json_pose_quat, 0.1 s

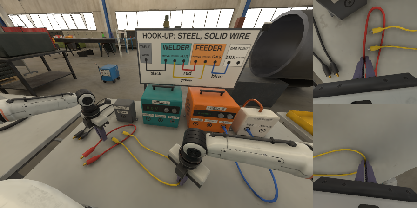R 354 22 20, 0 1 -100, -37 -93 -1, 5. L 356 461 46, 0 0 -100, -5 -100 0, 7. Base. Head 26 35. Camera 150 38 527, 74 36 -57, 43 -90 0
{"right": {"position": [0.354, 0.022, 0.020], "rotation": [0.005, -0.982, 0.189, 0.001], "gripper": 0.005}, "left": {"position": [0.356, 0.461, 0.046], "rotation": [0.001, 1.000, -0.024, 0.000], "gripper": 0.007}, "base": [0.000, 0.000, 0.000], "head": [0.446, 0.603]}

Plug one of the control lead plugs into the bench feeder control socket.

{"right": {"position": [0.362, -0.020, 0.021], "rotation": [-0.001, -0.985, 0.172, 0.002], "gripper": 0.000}, "left": {"position": [0.356, 0.461, 0.047], "rotation": [0.000, 1.000, -0.024, 0.001], "gripper": 0.000}}
